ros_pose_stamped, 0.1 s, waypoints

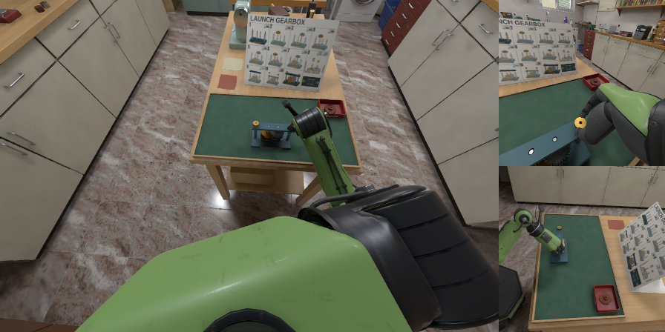R 483 -307 125, 40 20 -89, 39 -92 -4, 8, tips 13 31 123, 15 64 125, 6 44 65, -10 42 57. Base. Camera 111 -18 639, 43 -13 -89, -29 -96 0
pose: {position: {x: 0.4830, y: -0.3067, z: 0.1253}, orientation: {x: -0.955, y: -0.189, z: -0.220, w: 0.063}}
gripper: {position: 0.0076}
thumb: {thumb_x: 0.0128, thumb_y: 0.0313, thumb_z: 0.1234}
index: {index_x: 0.0154, index_y: 0.0639, index_z: 0.1251}
middle: {middle_x: 0.0062, middle_y: 0.0438, middle_z: 0.0649}
ring: {ring_x: -0.0096, ring_y: 0.0416, ring_z: 0.0571}
base: {forward: 0.0000, left: 0.0000, turn_left: 0.000}

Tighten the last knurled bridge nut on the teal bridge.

pose: {position: {x: 0.4821, y: -0.3071, z: 0.1254}, orientation: {x: -0.948, y: -0.119, z: -0.282, w: 0.090}}
gripper: {position: 0.0000}
thumb: {thumb_x: 0.0143, thumb_y: 0.0327, thumb_z: 0.1230}
index: {index_x: 0.0159, index_y: 0.0624, index_z: 0.1246}
middle: {middle_x: 0.0061, middle_y: 0.0438, middle_z: 0.0656}
ring: {ring_x: -0.0096, ring_y: 0.0412, ring_z: 0.0577}
base: {forward: 0.0000, left: -0.0001, turn_left: 0.000}
